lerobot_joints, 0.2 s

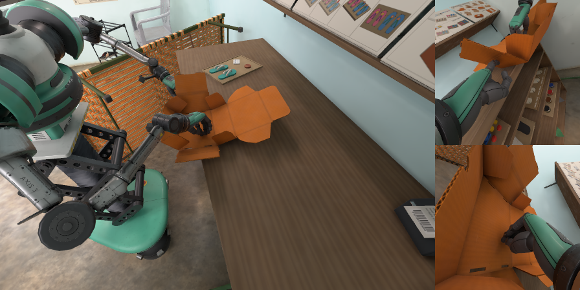R joints 36 42 -47 114 40 -49 -19, 503 -59 818, 41 -2 -91, 39 91 16, 0, tips 12 49 121, 21 45 123, 3 50 125, -12 51 122, -28 53 109. L joints 10 78 -36 114 134 -14 -78, 438 217 790, 28 -32 -91, -59 68 -42, 0, tips 39 -84 86, 27 -144 94, 5 -40 64, -10 -37 59, -21 -38 54. Torso joints 231. Base. Camera 476 -617 1369, 10 65 -75, 98 -20 -4
{"right_j1.pos": 35.6, "right_j2.pos": 41.6, "right_j3.pos": -47.4, "right_j4.pos": 113.9, "right_j5.pos": 40.1, "right_j6.pos": -49.1, "right_j7.pos": -18.7, "right_grip.pos": 0, "right_thumb_x.pos": 11.9, "right_thumb_y.pos": 48.6, "right_thumb_z.pos": 121.1, "right_index_x.pos": 20.6, "right_index_y.pos": 44.6, "right_index_z.pos": 123.0, "right_middle_x.pos": 2.6, "right_middle_y.pos": 49.7, "right_middle_z.pos": 124.6, "right_ring_x.pos": -12.4, "right_ring_y.pos": 51.0, "right_ring_z.pos": 121.8, "right_little_x.pos": -27.7, "right_little_y.pos": 53.0, "right_little_z.pos": 109.0, "left_j1.pos": 10.5, "left_j2.pos": 77.6, "left_j3.pos": -36.5, "left_j4.pos": 113.8, "left_j5.pos": 134.4, "left_j6.pos": -13.8, "left_j7.pos": -78.2, "left_grip.pos": 0, "left_thumb_x.pos": 39.2, "left_thumb_y.pos": -83.6, "left_thumb_z.pos": 85.6, "left_index_x.pos": 27.2, "left_index_y.pos": -144.5, "left_index_z.pos": 94.2, "left_middle_x.pos": 5.2, "left_middle_y.pos": -40.2, "left_middle_z.pos": 64.1, "left_ring_x.pos": -10.0, "left_ring_y.pos": -37.4, "left_ring_z.pos": 58.9, "left_little_x.pos": -21.3, "left_little_y.pos": -38.0, "left_little_z.pos": 54.4, "t1.pos": 231.2, "forward.pos": 0.0, "left.pos": 0.0, "turn_left.pos": 0.0}

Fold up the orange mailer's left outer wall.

{"right_j1.pos": 35.2, "right_j2.pos": 41.3, "right_j3.pos": -48.0, "right_j4.pos": 112.4, "right_j5.pos": 40.1, "right_j6.pos": -48.3, "right_j7.pos": -19.3, "right_grip.pos": 0, "right_thumb_x.pos": 20.6, "right_thumb_y.pos": 78.5, "right_thumb_z.pos": 101.6, "right_index_x.pos": 19.2, "right_index_y.pos": 28.6, "right_index_z.pos": 113.5, "right_middle_x.pos": 4.9, "right_middle_y.pos": 39.5, "right_middle_z.pos": 118.9, "right_ring_x.pos": -12.5, "right_ring_y.pos": 51.3, "right_ring_z.pos": 121.7, "right_little_x.pos": -27.0, "right_little_y.pos": 53.3, "right_little_z.pos": 109.5, "left_j1.pos": 25.1, "left_j2.pos": 68.8, "left_j3.pos": -40.1, "left_j4.pos": 101.6, "left_j5.pos": 127.3, "left_j6.pos": -36.9, "left_j7.pos": -76.9, "left_grip.pos": 0, "left_thumb_x.pos": 39.7, "left_thumb_y.pos": -83.7, "left_thumb_z.pos": 85.9, "left_index_x.pos": 30.2, "left_index_y.pos": -139.5, "left_index_z.pos": 101.2, "left_middle_x.pos": 5.2, "left_middle_y.pos": -40.3, "left_middle_z.pos": 64.1, "left_ring_x.pos": -10.2, "left_ring_y.pos": -37.4, "left_ring_z.pos": 59.0, "left_little_x.pos": -20.6, "left_little_y.pos": -37.6, "left_little_z.pos": 54.9, "t1.pos": 230.6, "forward.pos": 0.0, "left.pos": 0.0, "turn_left.pos": 0.0}
